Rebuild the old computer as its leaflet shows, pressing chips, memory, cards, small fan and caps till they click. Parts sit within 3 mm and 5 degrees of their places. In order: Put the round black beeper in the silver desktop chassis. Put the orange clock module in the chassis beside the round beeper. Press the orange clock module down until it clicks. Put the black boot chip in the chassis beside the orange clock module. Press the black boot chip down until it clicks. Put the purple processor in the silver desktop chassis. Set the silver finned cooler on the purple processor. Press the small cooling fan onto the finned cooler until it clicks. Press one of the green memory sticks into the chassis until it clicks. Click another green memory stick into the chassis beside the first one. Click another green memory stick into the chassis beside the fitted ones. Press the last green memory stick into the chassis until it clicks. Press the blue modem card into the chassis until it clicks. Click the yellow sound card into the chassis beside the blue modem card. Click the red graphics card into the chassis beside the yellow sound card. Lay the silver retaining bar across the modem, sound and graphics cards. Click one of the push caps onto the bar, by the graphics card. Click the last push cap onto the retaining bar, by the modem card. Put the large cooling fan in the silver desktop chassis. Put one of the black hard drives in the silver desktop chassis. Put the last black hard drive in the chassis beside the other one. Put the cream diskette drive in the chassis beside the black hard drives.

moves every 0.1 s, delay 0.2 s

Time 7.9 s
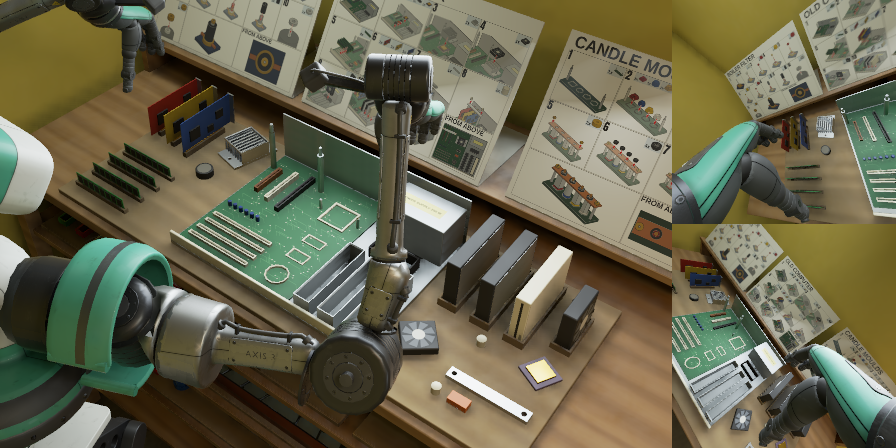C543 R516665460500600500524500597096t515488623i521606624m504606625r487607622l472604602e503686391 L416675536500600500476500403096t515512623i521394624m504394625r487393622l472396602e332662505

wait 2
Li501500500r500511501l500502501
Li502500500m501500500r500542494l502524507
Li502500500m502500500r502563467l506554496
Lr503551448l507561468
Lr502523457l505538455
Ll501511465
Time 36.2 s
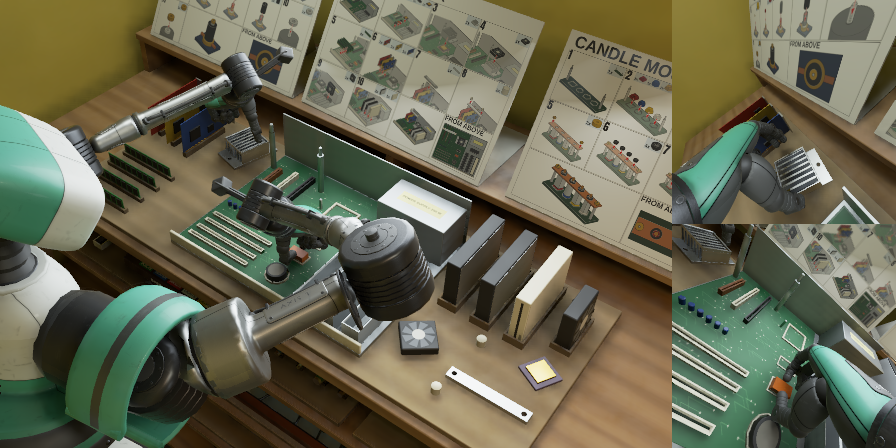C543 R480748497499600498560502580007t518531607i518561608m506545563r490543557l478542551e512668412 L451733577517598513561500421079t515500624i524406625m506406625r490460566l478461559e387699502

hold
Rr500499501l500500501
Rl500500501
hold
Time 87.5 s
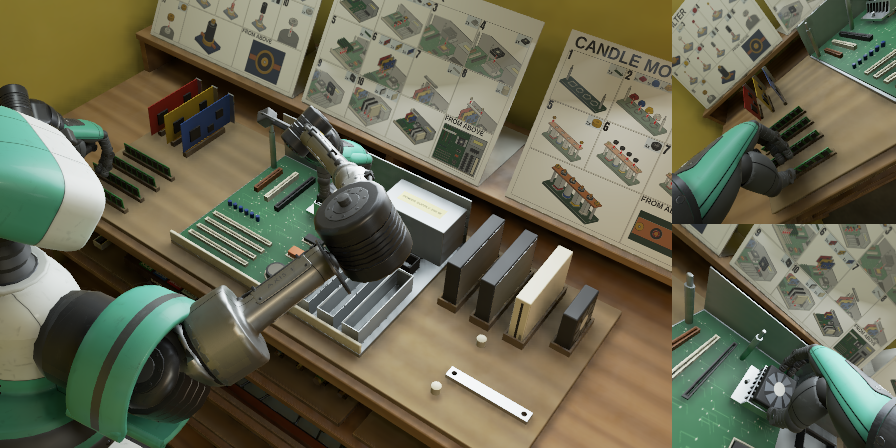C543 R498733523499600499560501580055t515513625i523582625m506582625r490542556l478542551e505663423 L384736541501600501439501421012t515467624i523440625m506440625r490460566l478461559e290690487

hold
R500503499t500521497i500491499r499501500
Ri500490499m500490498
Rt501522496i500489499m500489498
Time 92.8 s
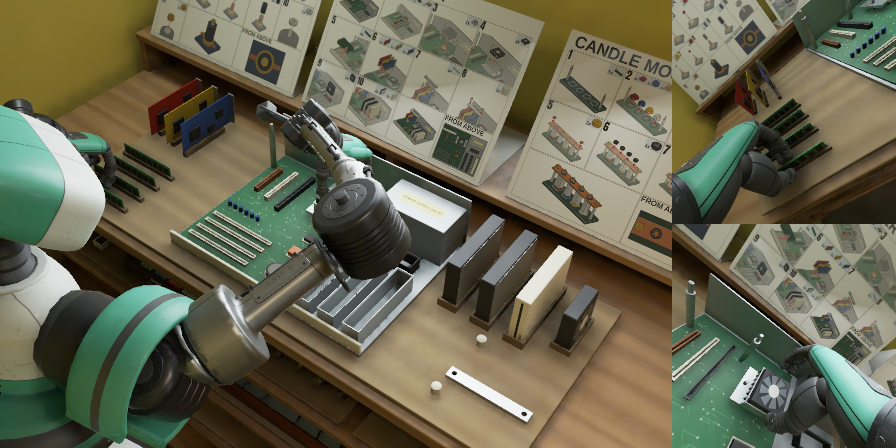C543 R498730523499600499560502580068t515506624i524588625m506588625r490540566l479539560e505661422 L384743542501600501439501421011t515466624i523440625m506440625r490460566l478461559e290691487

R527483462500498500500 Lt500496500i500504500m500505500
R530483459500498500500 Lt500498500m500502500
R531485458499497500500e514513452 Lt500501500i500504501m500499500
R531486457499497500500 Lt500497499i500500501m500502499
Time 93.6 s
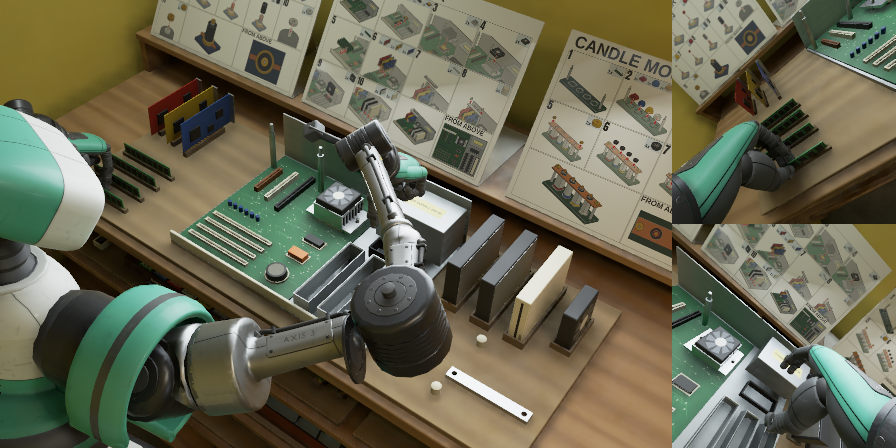C543 R519718494500600500555500583068t515506624i524588625m506588625r490540566l479539560e515667388 L384743541501600501439501421001t515462625i524445626m507446625r490460566l478461559e290691487

R531491457499497500500 L515481490m499510495r500500497l501499498
R532492457 L528485481501500501500t502484494l501499498
R532492457500498500500 L538489475r500500497l500500498
R532493457500497500500 L542491472
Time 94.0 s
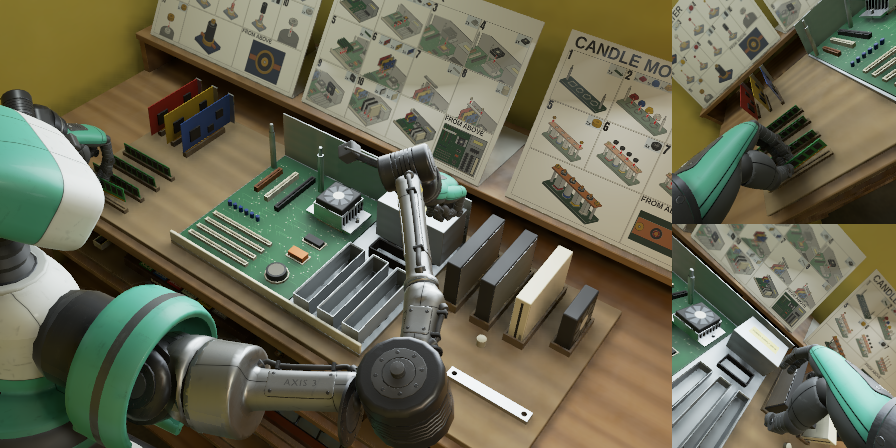C543 R532713477500600500552500586068t515506624i524588625m506588625r490540566l479539560e516677371 L386737540501600501439501421000t515459624i523445625m506446626r490460562l479461556e291691488

R532494456 L544493471500500501500r500499497l500500498
R531495457499498500500 L544494471501500501500e538497529
R528496462499498500500 L543495471501500501500
R523497469499498500500 L543496471501500501500r499499498l500499499
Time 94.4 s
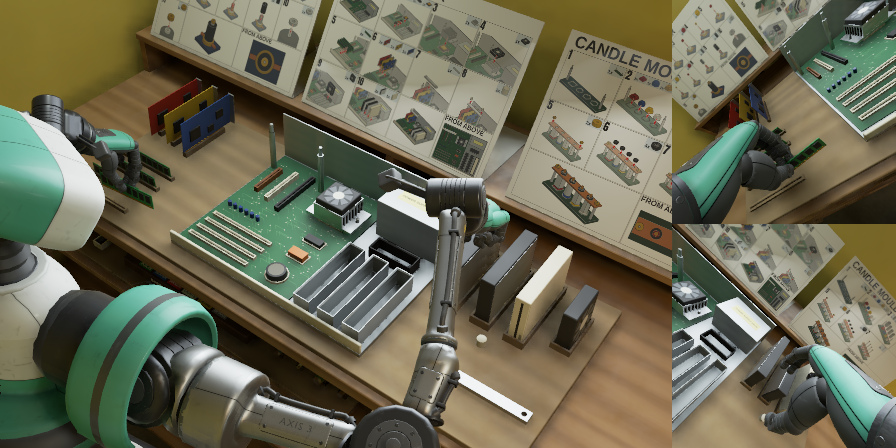C543 R545710460500600501549499587068t515506624i524588625m506588625r490540566l479539560e513689360 L402733530500600502439501421000t515460624i523445625m505446626r491460559l479460553e302691498

R516500478 L543498471
R510501487500499499500 L544500471501500501500e554498520
R505502494 L543502471t501484494r500498499l500499499e555497516
L542503471e555498511
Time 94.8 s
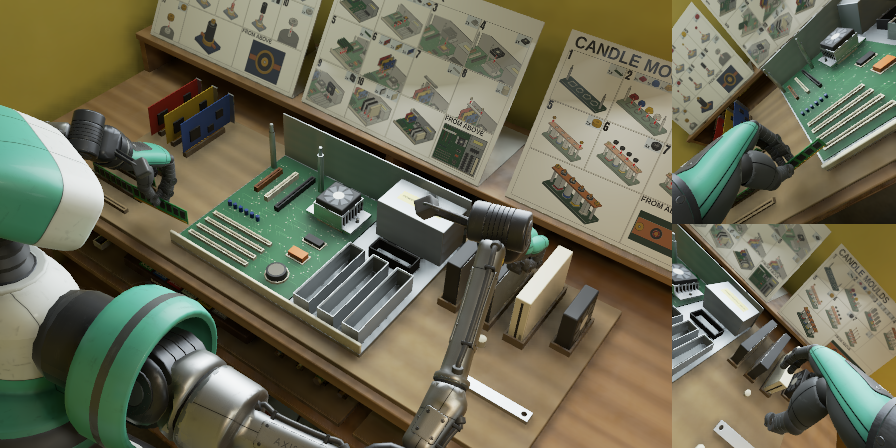C543 R555709447500600500547500588068t515506624i524588625m506588625r490540566l479539560e511696356 L420732518498600503439501421000t515460624i523445625m505446626r490458557l479459552e320691509

L537504475e548500506
L530505479501500500500
L521506486
R499499500 L513504491
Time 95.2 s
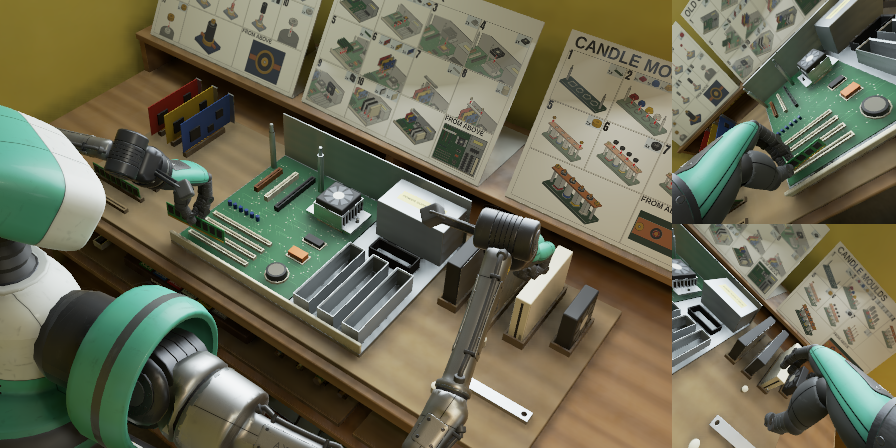C543 R557710445501600500546499589068t515506624i524588625m506588625r490540566l479539560e511698356 L437733507497600503439501421000t515460624i523445625m505446626r490457556l478458551e342690514

L507502495
L503501497
hold
hold
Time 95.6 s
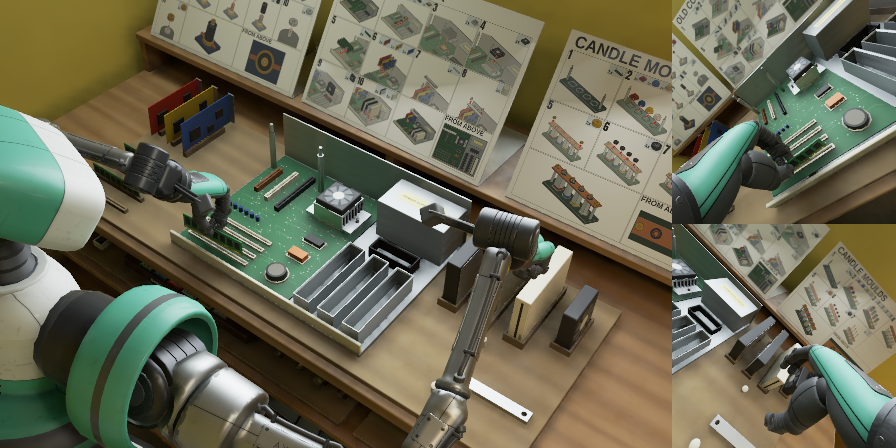C543 R556710445501600500546499589068t515506624i524588625m506588625r490540566l479539560e511698356 L444735503497600504439501421000t515460624i523445625m505446626r490457556l478458551e350691514

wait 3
Rt500499500i500501500m500499500
Rt500496501i498505501m499488498 L500499500500500501500
Rt500489500i495512500m499467481
Rt500485499i494513499m499460463
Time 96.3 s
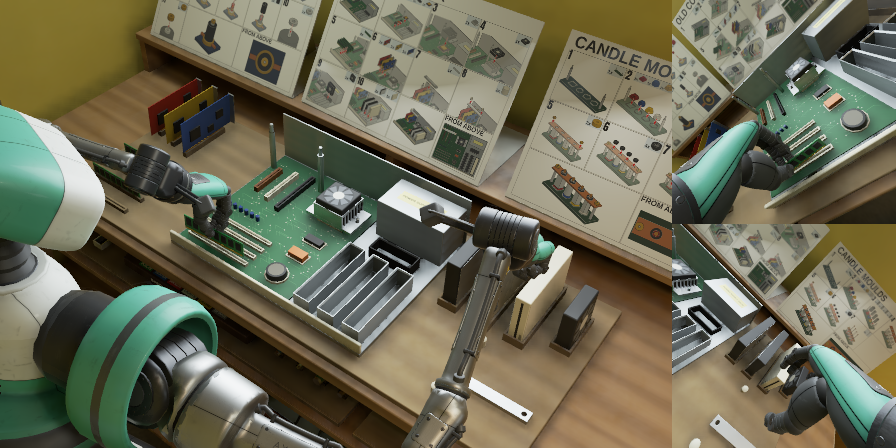C543 R556710445501600500546499589068t515505624i524589625m506587625r490540566l479539560e511698356 L444735502497600504439501421000t515460624i523445625m505446626r490457556l478458551e350691514

Rt500487498i494511498m500471459
Rm500490471
Rm501497486
Rm501499494
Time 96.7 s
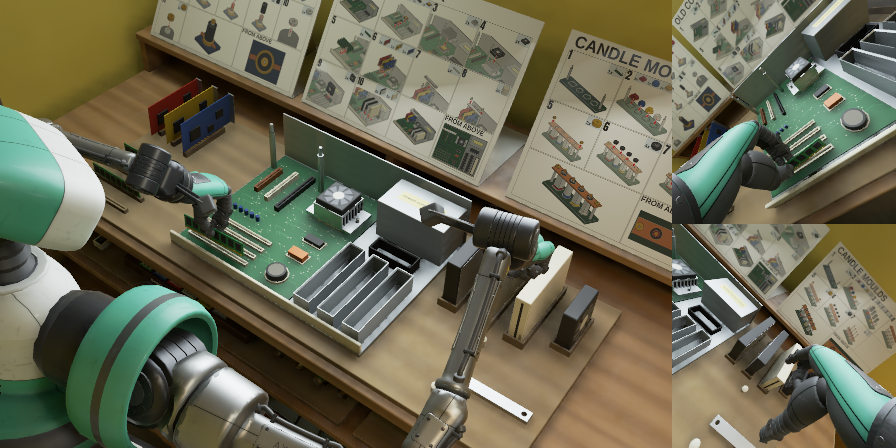C543 R556710445501600500546499589070t515489623i517605624m505545585r490540566l479539560e511698356 L444735503496600504439501421000t515460624i523445625m505446626r490457556l478458551e351690514

Rm501499497
L500501500501502499500
L499501499502506498500
L499502499503507497500
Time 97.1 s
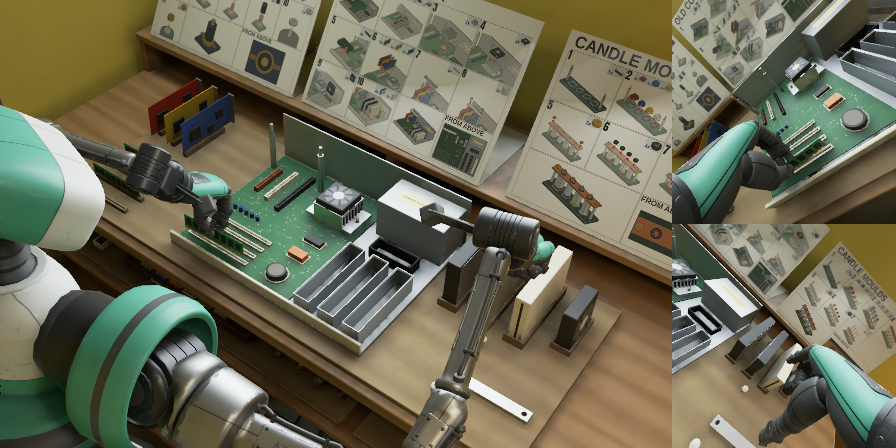C543 R556710445501600500546499589072t515488623i516606624m506544575r490540566l479539560e511698356 L444735503496600504439501421000t515460624i523445625m505446626r490457556l478458551e351690514

L499501499503506498500
L500502500502504499500
L500504501
L501505501
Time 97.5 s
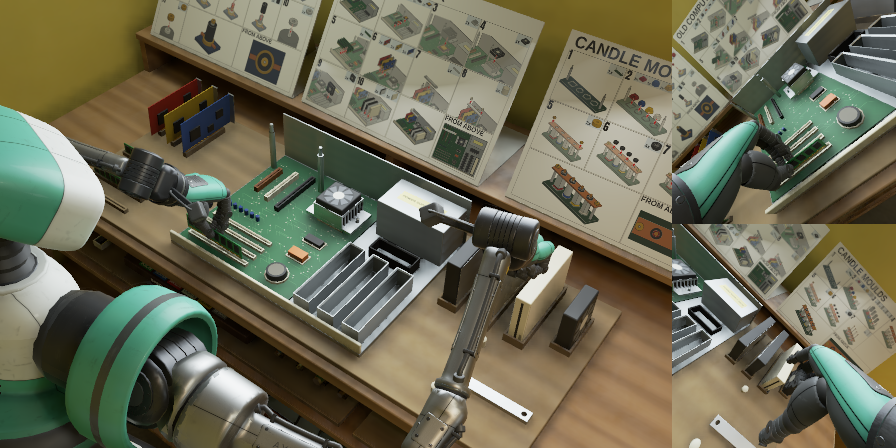C543 R556710445501600500546499589072t515488623i516606624m506544575r490540566l479539560e511698356 L444736502500600508433506426000t515460624i523445625m505446626r490457556l478458551e348691515

L502505501
L503504500
L503504498t500485494
L502503498500500499500
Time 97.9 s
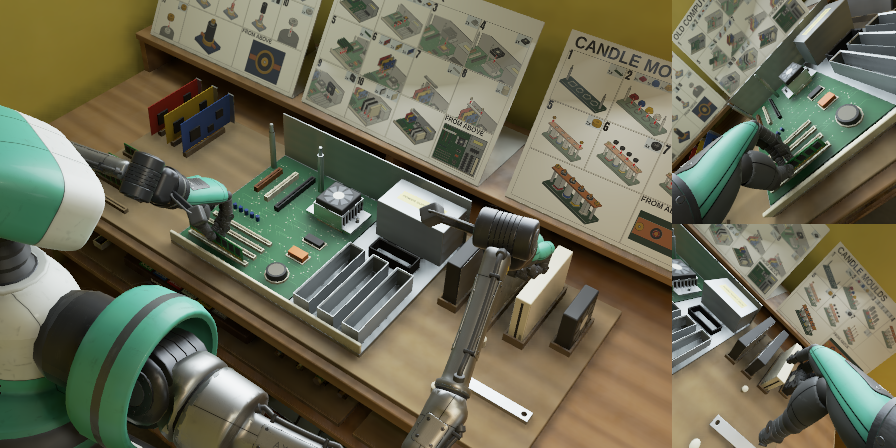C543 R556710445501600500546499589072t515488623i516606624m506544575r490540566l479539560e511698356 L444738503500600508432506427000t515460624i523445625m505446626r490457556l478458551e348692515

L500504499
L500506499499500498500
L500507499498500498500
L499509500498500498500
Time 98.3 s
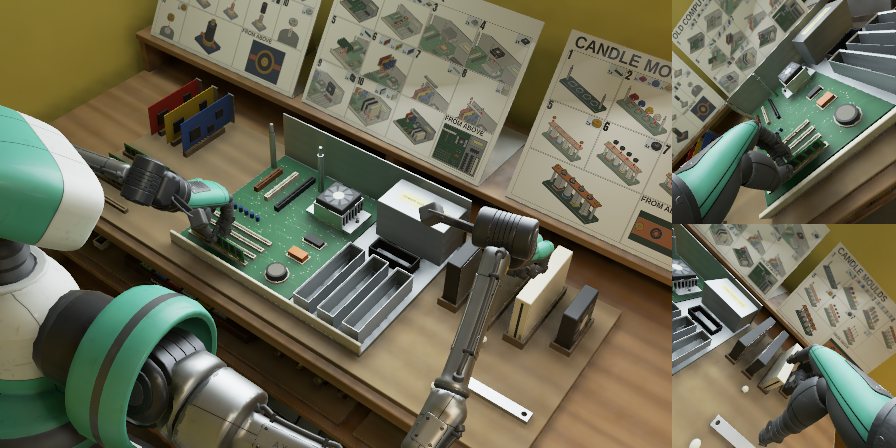C543 R556710445501600500546499589072t515488623i516606624m506544575r490540566l479539560e511698356 L445739503501600509432507427000t514460624i523445625m505447625r490457556l478458551e348693514

L499511500498500498500
L499512500498500499500
L499512500t503483493i499507497m500508496
hold
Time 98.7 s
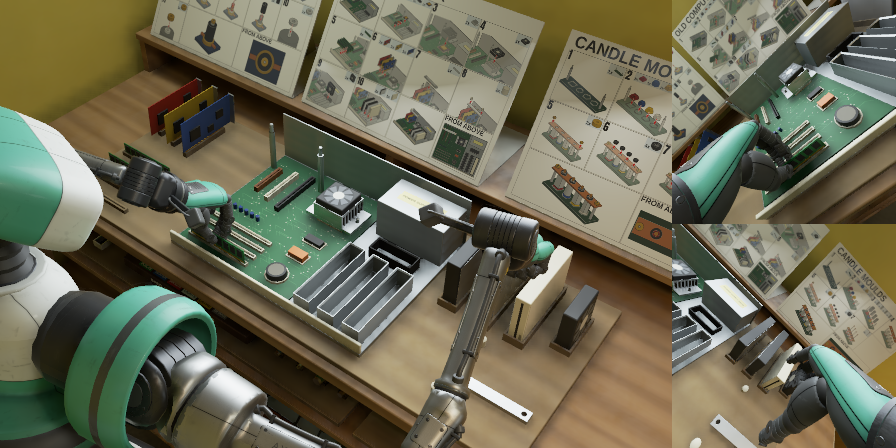C543 R556710445501600500546499589072t515488623i516606624m506544575r490540566l479539560e511698356 L445740503505600507432508427000t514460624i523446625m505447625r490457556l478458551e346694514

L499507499499500500500
hold
hold
L500502500t501488496i499505498m500506497
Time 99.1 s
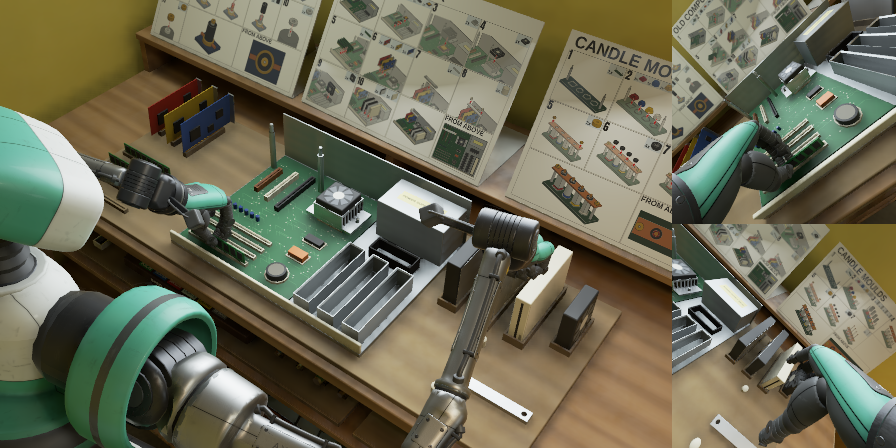C543 R556710445501600500546499589072t515488623i516606624m506544575r490540566l479539560e511698356 L445741503505600506432508427000t515459624i523445625m506447625r490457556l478458551e345695514

L501498501t500497499i500502499m500502499
L501497501t500501500i500499500m500499500e501495500
Lt500501500
Li500499500
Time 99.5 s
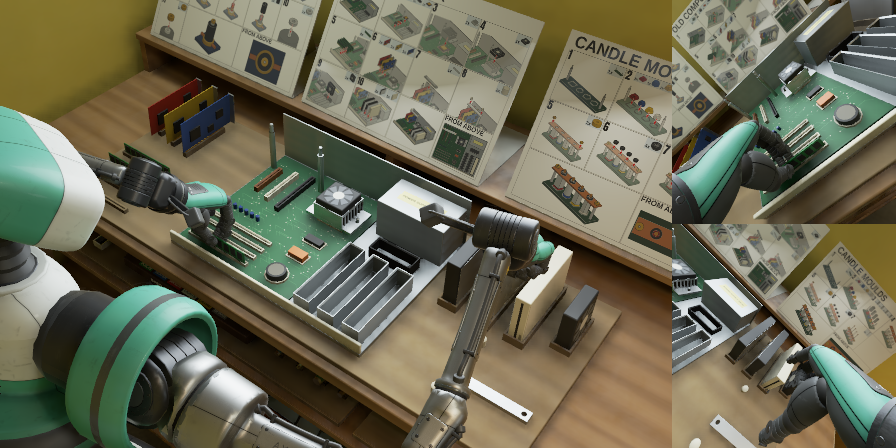C543 R556710445501600500546499589072t515488623i516606624m506544575r490540566l479539560e511698356 L445740503505600505432507427000t515461624i523445625m506446625r490457556l478458551e345695514

L500497500
L499489500
L497481503
L486478512i500501500m500499500r500501501l500500501
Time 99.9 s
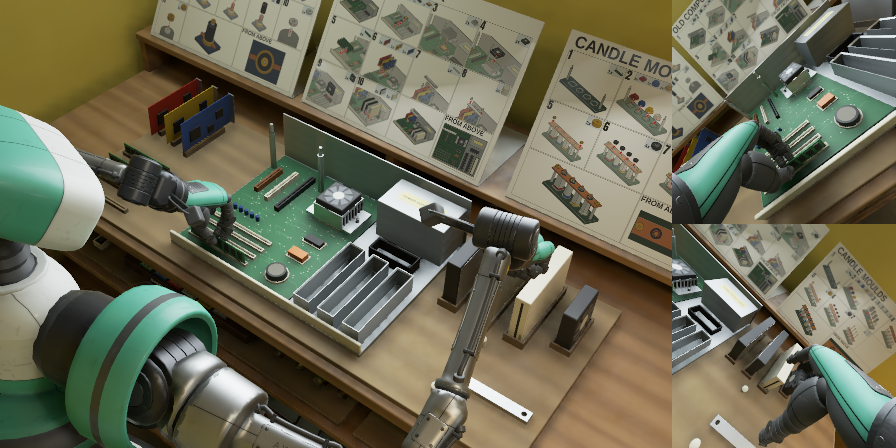C543 R556710445501600500546499589072t515488623i516606624m506544575r490540566l479539560e511697356 L445739503505600505432507427003t515462624i523444625m506445625r490457556l478458551e345694514

L474481523499499501500t500501500i500500501m500498500r500502504l500502504
L463486532498498501500r500501503l500501503
L458492536498498501500t500504500i500497500m500496500r500502506l501502505e451495490
Re500497499 L456497537499498501500t500505500i500496499m500496500l500500503e450496486
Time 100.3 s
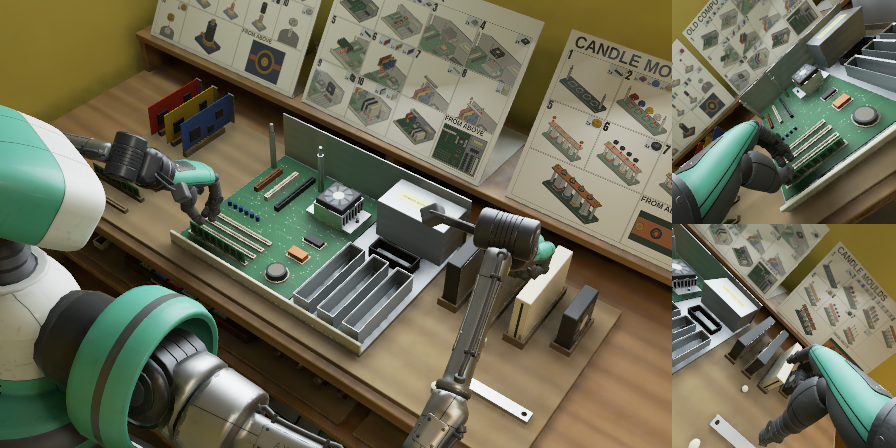C543 R556710445501600500546499589072t515488623i516606624m506544575r490540566l479539560e511697356 L440732508504600505433507426002t515462624i523444625m506444625r490458557l478459552e339691514

L456499538499498502500i500496500r500500504l500500503e452498483
L456501537499498502500r500500502l500500502
L456503538499498501500r500500502
L456505538499498501500r500500502
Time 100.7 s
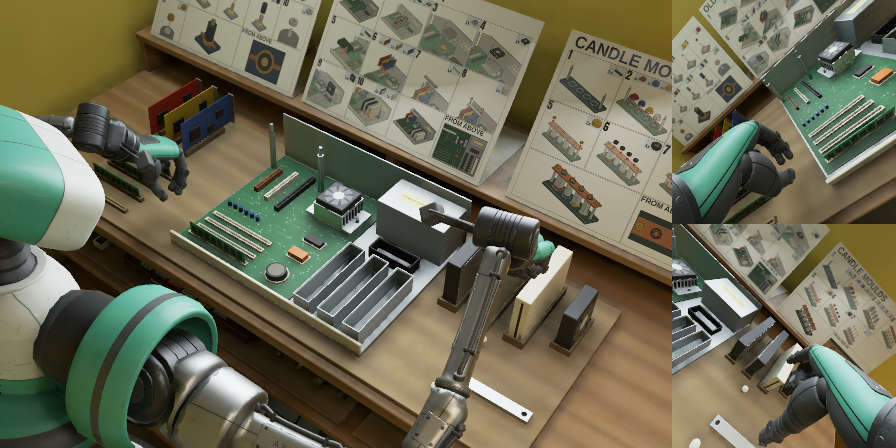C543 R556710445501600500546499589072t515488623i516606624m506544575r490540566l479539560e510697356 L420730524502600503435504424012t515467624i523440625m506440625r490459564l478460557e319690509

L456506538498498501500r500500502l501500501
L457509537498497501500
L459512536
L468517528500498501500
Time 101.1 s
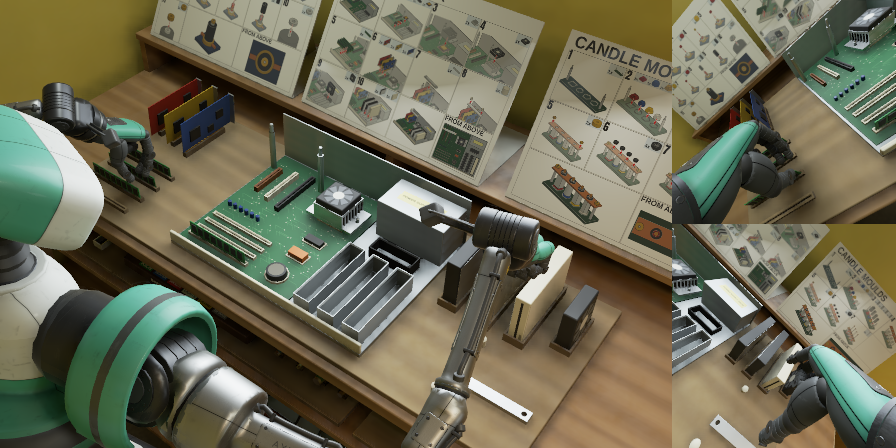C543 R556710445501600500546499589072t515488623i516606624m506544575r490540566l479539560e510696355 L402732539501600501437502423012t515467624i523439626m506440625r490460566l479460559e304691500

L478521518
L490520508l500501501
L496516503
L500510500
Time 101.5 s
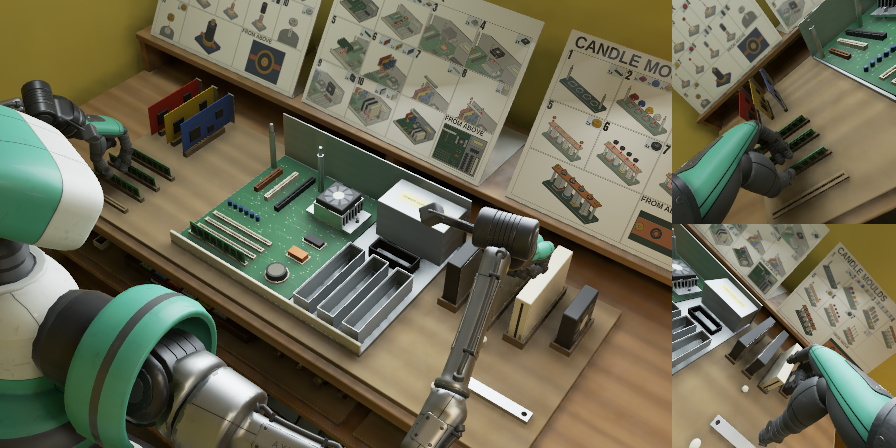C543 R556710445501600500546499589072t515488623i516606624m506544575r490540566l479539560e510696355 L390740549500600501439501421013t515467624i523439626m506440625r490460566l479460559e297692494

L500505500
hold
hold
hold
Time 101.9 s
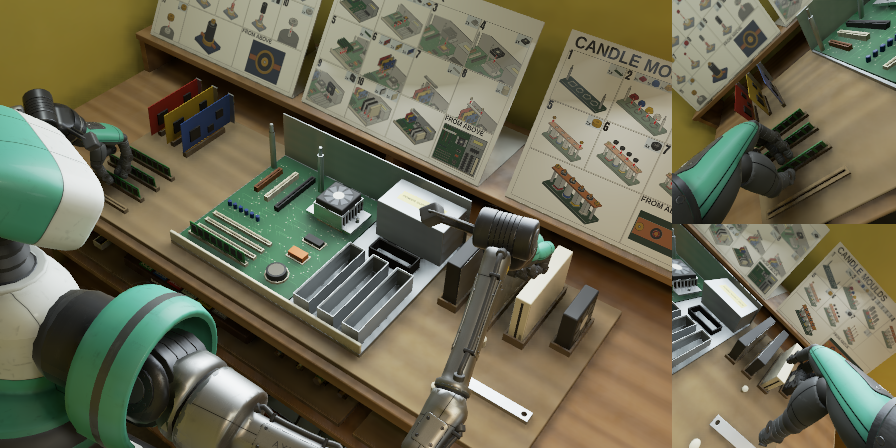C543 R556710445501600500546499589072t515488623i516606624m506544575r490540566l479539560e510696355 L390743550500600501439501421013t515467624i523439626m506440625r490460566l479461560e297693494

Lt500496501i500505500m500504501
hold
Lt500495500i500506500m500505500
Lt500494500i500506500m500506500
Lt500494500i500506500m500506500
Lt500497499i500502499m500501499
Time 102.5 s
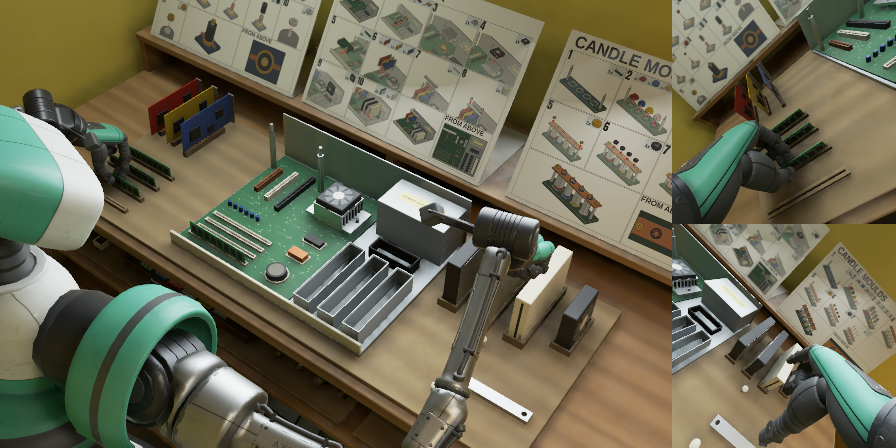C543 R556710445501600500546499589072t515488623i516606624m506544575r490540566l479539560e510696355 L390743550500600501439501421004t515463625i524444626m506444626r490460566l479461560e297693494

Lt501490496i499504497m500503497r500500498l500499498
Lt502484493i498507496m500506495r500500497l501500497
L500499500t502482492i498508495m500507496l501500497
L500497500t502482493i498510496m499508496r500500497l501500497
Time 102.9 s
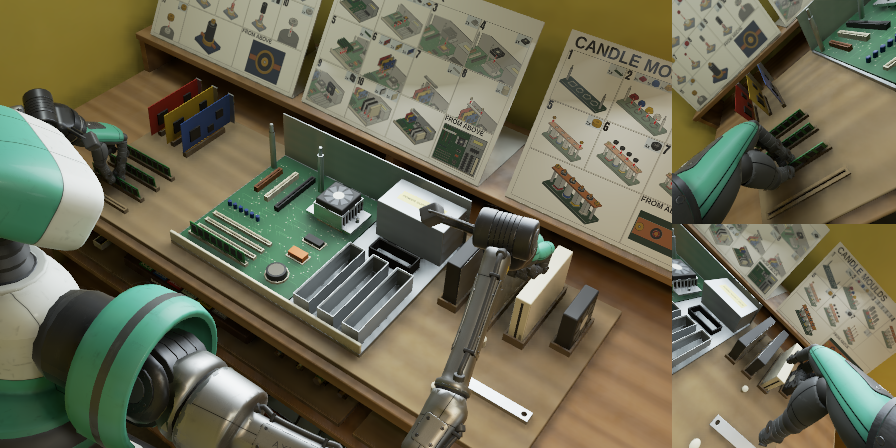C543 R556710445501600500546499589072t515488623i516606624m506544575r490540566l479539560e510696355 L390743550500600501439501421001t515462625i524447627m506446625r490460566l479461560e297693494

L501491501t502483494r500500497
L501484500r500500497l500500498
L507479495r500500497l500500498
L519479485500500501500
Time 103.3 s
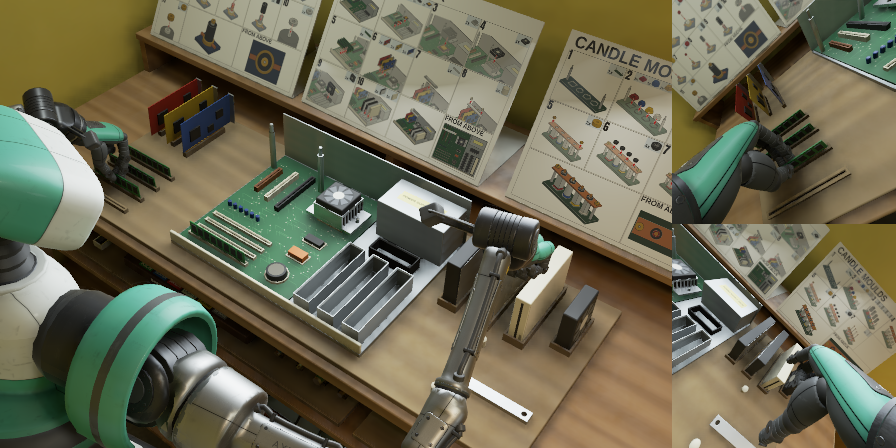C543 R556710445501600500546499589072t515488623i516606624m506544575r490540566l479539560e510696355 L390742550500600501439501421000t515460624i525447626m506446625r490460562l479461556e297693494

L531483476r500499497l500499498e518495516
L538487471501500501500e523494519
L541492469501500501500
L542493468r499499498l500499499
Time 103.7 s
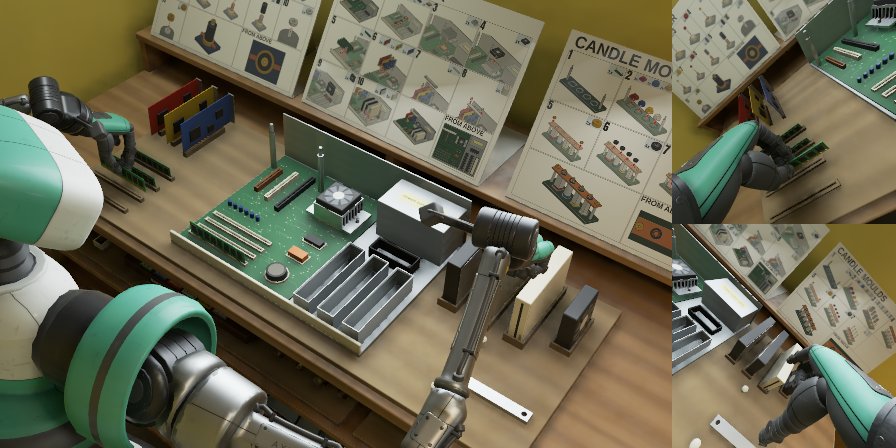C543 R556710445501600500546499589072t515488623i516606624m506544575r490540566l479539560e510697355 L397734545500600501439500421000t515460624i525447626m506446625r491460559l479461553e301691497

L542496467500500501500
L541497468500500501500
L542499468501500501500r500498499l500499499e543497518
L542500468e545496516
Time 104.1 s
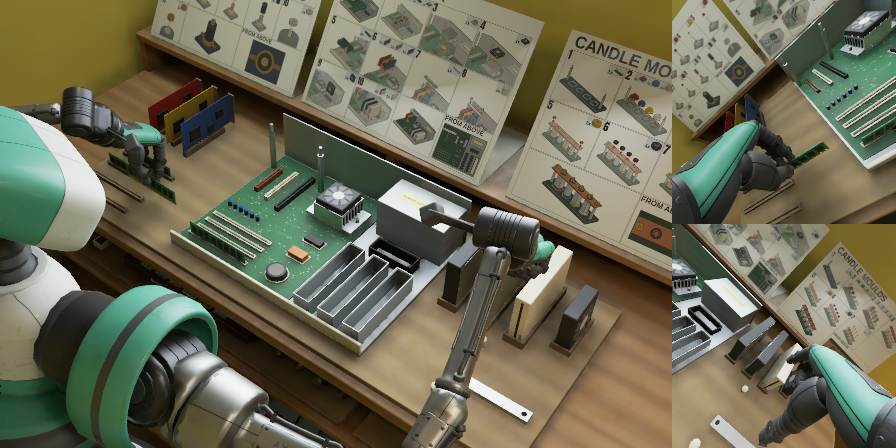C543 R556710445501600500546499589072t515488623i516606624m506544575r490540566l479539560e511697356 L413731532498600502439500421000t515460624i525447626m506446625r490458557l478459552e314690506

L542502467501500501500e550497513
L541505467e551500510
L539505470
L532507475501500500500
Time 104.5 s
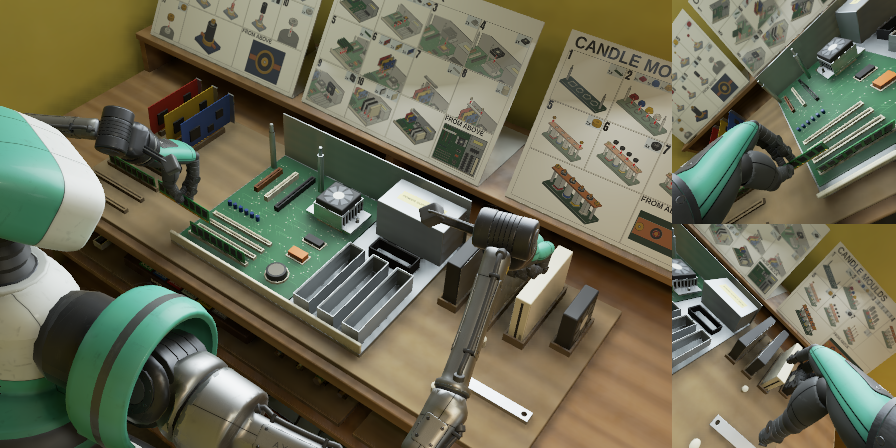C543 R556710445501600500546499589072t515488623i516606624m506544575r490540566l479539560e511697356 L430732519497600503439500421000t515460624i525447626m506446625r490457556l478458551e332689513

L524506481
L516505487
L509503492500501500500
L504501496t503482493i496510496m500508497
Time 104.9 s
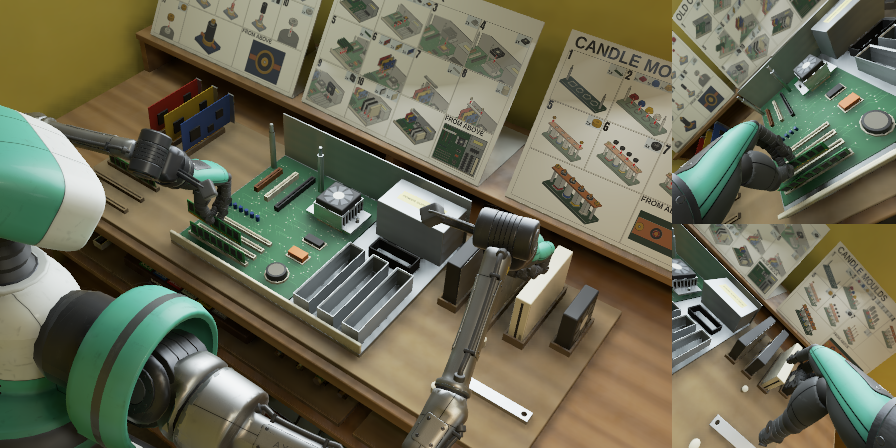C543 R556710445501600500546499589072t515488623i516606624m506544575r490540566l479539560e510697356 L444734509496600504439501421000t515460624i525447626m506446625r490457556l478458551e349690515

L502500498500500500500
hold
L500500500
hold
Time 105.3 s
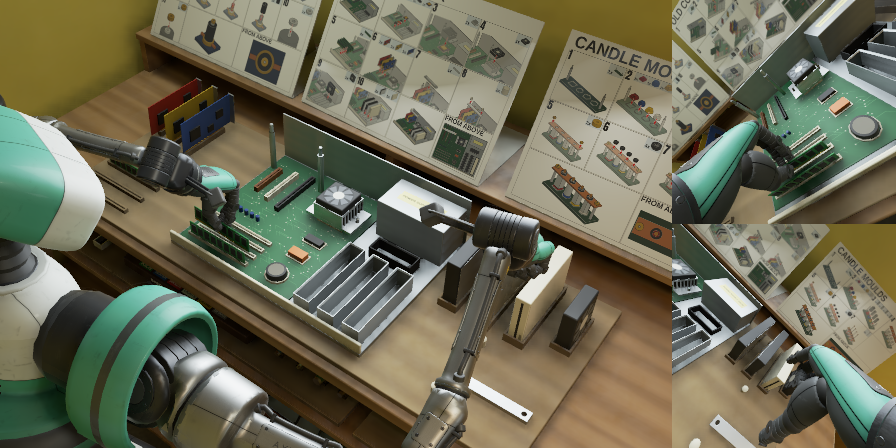C543 R556710445501600500546499589072t515488623i516606624m506544575r490540566l479539560e510697356 L447735507496600504439500421000t515460624i523447626m506446625r490457556l478458551e352691514

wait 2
L500500500501500500500
L500502500503501499500
L500503500503501499500
L500505501
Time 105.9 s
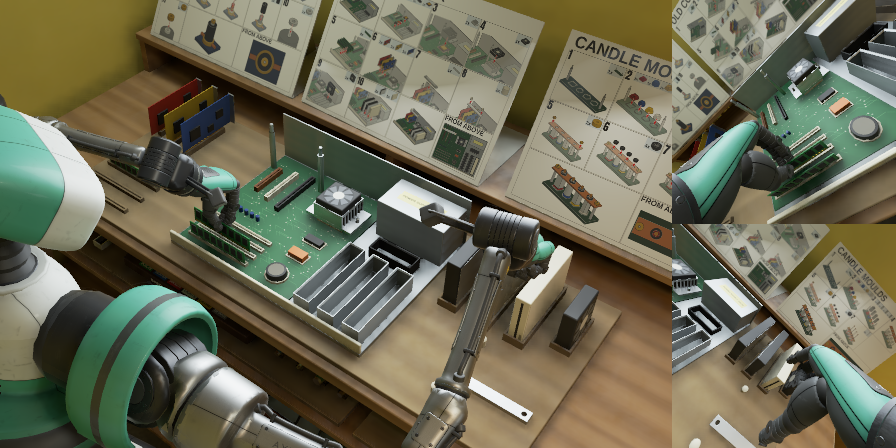C543 R556710445501600500546499589072t515488623i516606624m506544575r490540566l479539560e510697356 L447735507496600504439501421000t515460624i523447626m506446625r490457556l478458551e352691514

L501505502
L502505502
L503504500
L503504498
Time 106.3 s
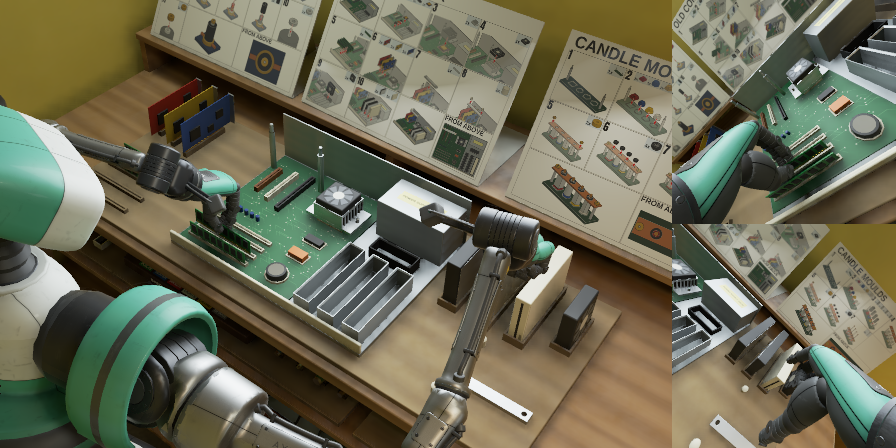C543 R556710445501600500546499589072t515488623i516606624m506544575r490540566l479539560e510697356 L447737507497600507438503422000t515460624i523447626m506446625r490457556l478458551e352691514

L502504497500500499500
L500504499
L499506499499500498500
L499507499e494501501
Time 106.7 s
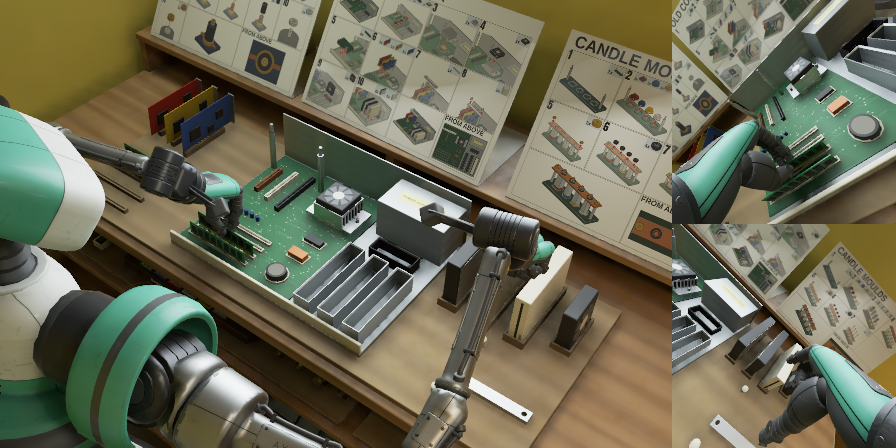C543 R556710445501600500546499589072t515488623i516606624m506544575r490540566l479539560e510697356 L448738507497600507438503421000t515460624i523447626m506446625r490457556l478458551e353692514

L499509500498500498500
L499510500
L499512500498500499500
L499511499498501499500
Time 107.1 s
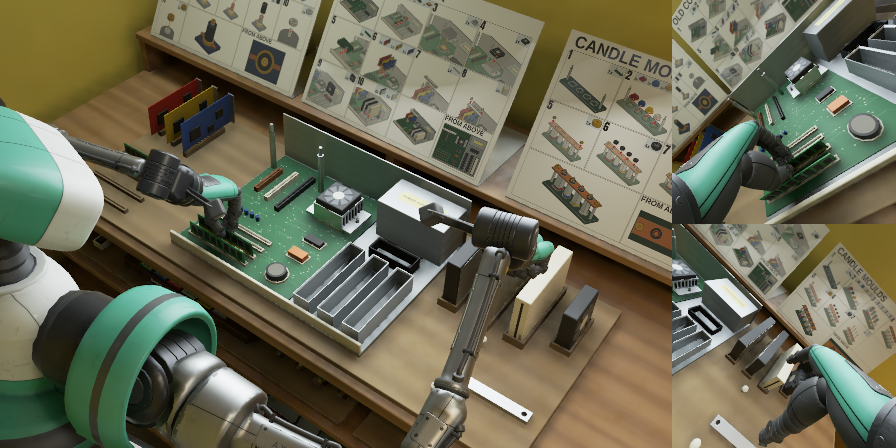C543 R556710445501600500546499589072t515488623i516606624m506544575r490540566l479539560e510697356 L448739507500600506438505421000t514460624i523447626m506447625r490457556l478458551e351693514

L499509500
L499508500499500501500
hold
hold
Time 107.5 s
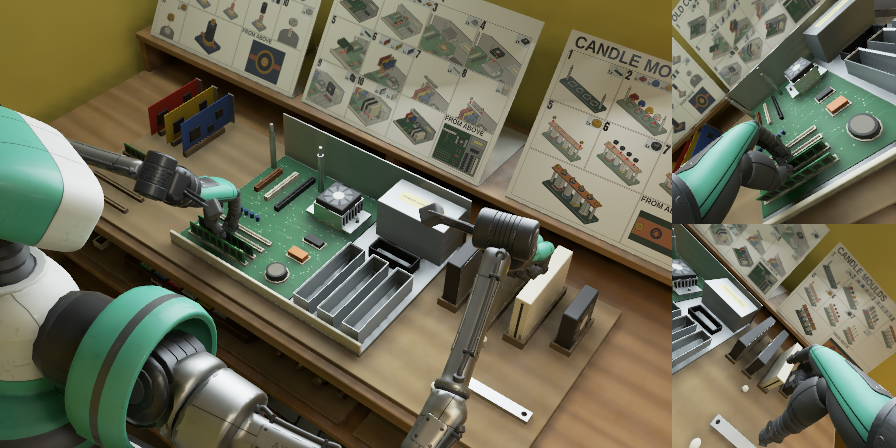C543 R556710445501600500546499589072t515488623i516606624m506544575r490540566l479539560e510697356 L448741507503600504438505422000t515460624i523447626m506447625r490457556l478458551e350694514

L499503500t503488496i499507497m499505497
L499499500t501496499i500502499m500502499
L500498500t500501500i500499500m500499500
Lt500501500
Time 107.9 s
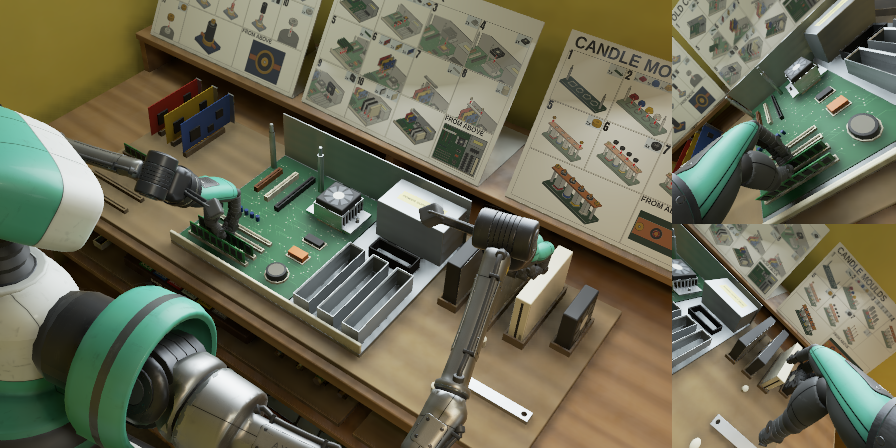C543 R556710445501600500546499589072t515488623i516606624m506544575r490540566l479539560e510697356 L448741507502600504438505421000t515460624i523446626m506446625r490457556l478458551e350694514

Lt500502500i499498500m500498500
L500497500
L499489501
L497480503t500501500
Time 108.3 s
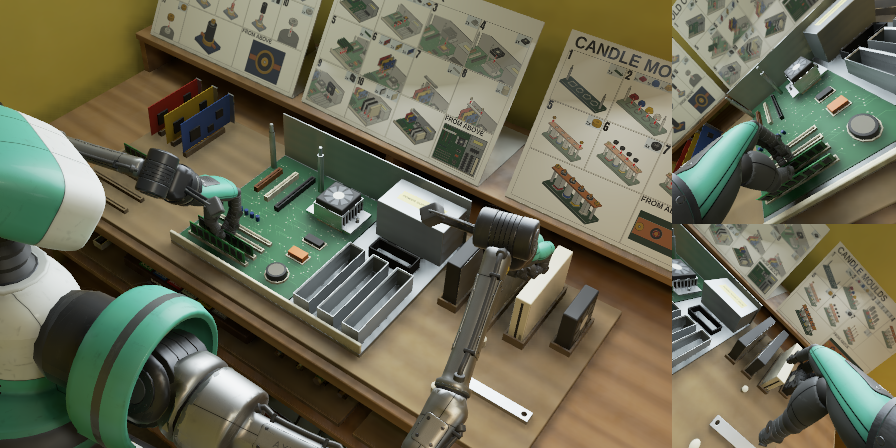C543 R556710445501600500546499589072t515488623i516606624m506544575r490540566l479539560e510697356 L448740507501600504438504421003t515462624i523444626m506444626r490457556l478458551e350693514

L487476513i501499500m500499500r500502504l500501503
L475478524499500500500r500501503e469489499
L465483534r500502507l501502506e456492497
L460488539499500500500t500502500i500498500m500498500r500500504l500501503e451495494
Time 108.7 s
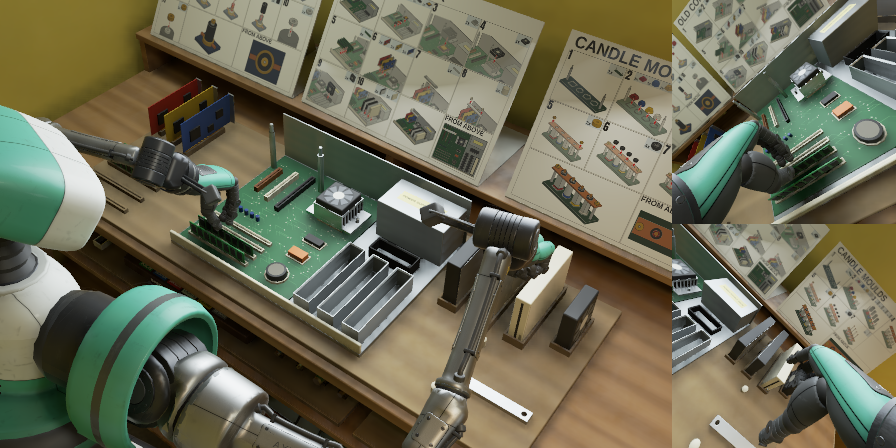C543 R556710445501600500546499589072t515488623i516606624m506544575r490540566l479539560e510697356 L447735508501600504438504421005t515463624i522443626m506443625r490457556l478458551e348691515

L458494541t500504500i500496500m500496500r500500504l500500503
L458497542499500501500i500497500m500497500r500500502l500500502
L458499542r500500502
L457501541
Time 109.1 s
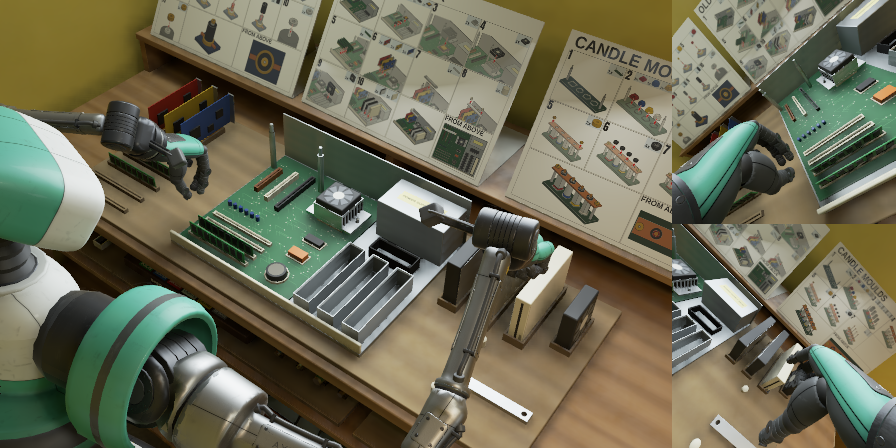C543 R556710445501600500546499589072t515488623i516606624m506544575r490540566l479539560e511697356 L433729522501600503438503421008t515464624i523442626m506442625r490459562l478460556e329689512

L457504541499500500500r500501501l501500501
L458506541r500501501e471500484
L459510541499499501500e474500485
L461514539r500500501l500501501e480501487
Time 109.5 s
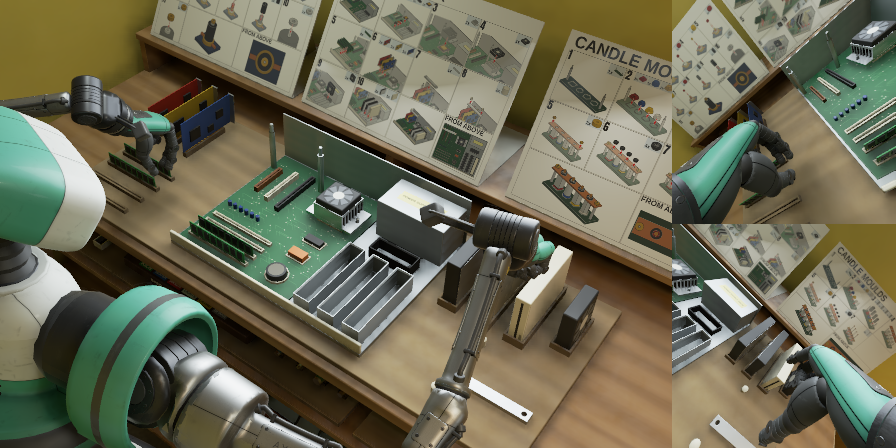C543 R556710445501600500546499589072t515488623i516606624m506544575r490540566l479539560e511697356 L413729540501600502438502421013t515467624i523439626m506439625r490459565l478460558e314691506

L470523529r500500501
L481526518
L492525507500500500500
L498517502
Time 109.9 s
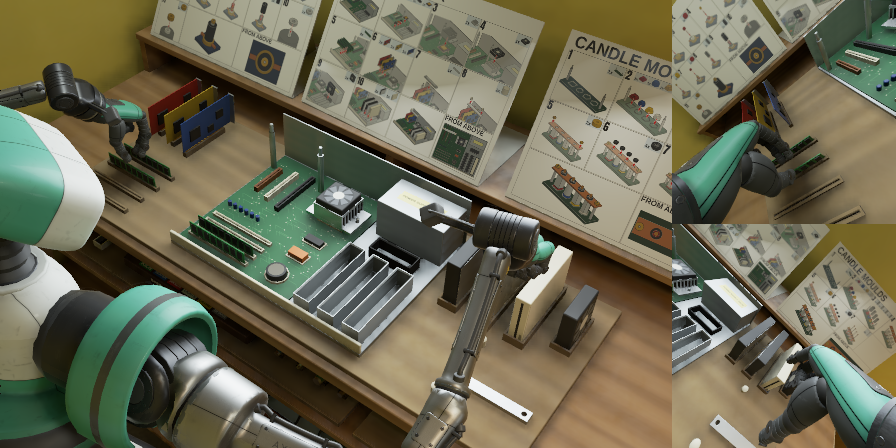C543 R556710445501600500546499589072t515488623i516606624m506544575r490540566l479539560e510697356 L399734554500600501439501421013t515467624i523439626m506439625r490460566l479461559e305691501

L501510500
L500505499
hold
hold
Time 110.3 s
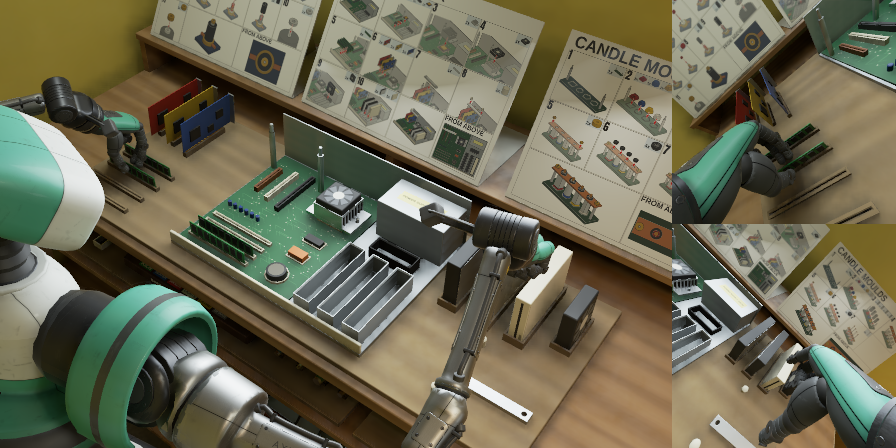C543 R556710445501600500546499589072t515488623i516606624m506544575r490540566l479539560e510697356 L396743557500600501439501421013t515467624i523439626m506439625r490460566l478461560e304693500

hold
Lt500495500i500506500m500505500
hold
Lt500495500i500507500m500506500
Lt500495500i500506500m500506500
